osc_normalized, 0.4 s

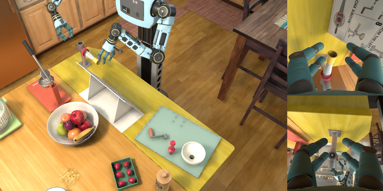R 384 -382 140, 15 69 -71, -99 13 -9, 30, tips 19 -23 131, 19 23 131, -19 23 131, -19 -23 131. L 430 21 186, 35 -21 -91, 94 12 33, 47, tips 19 32 131, 19 -32 131, -19 -32 131, -19 32 131. Base. Camera 1296 966 1360, -51 -37 -77, -60 80 1

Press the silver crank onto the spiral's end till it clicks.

[0.000, 0.000, 0.000, 0.000, 0.000, 0.000, 0.46, 0.000, 0.000, 0.000, 0.000, 0.000, 0.000, 0.000, 0.000, 0.000, 0.000, 0.000, 0.000, 0.064, 0.510, 0.038, -0.120, 0.228, 0.578, 0.15, 0.000, 0.000, 0.000, 0.000, 0.000, 0.000, 0.000, 0.000, 0.000, 0.000, 0.000, 0.000, 0.000, 0.000, 0.000]
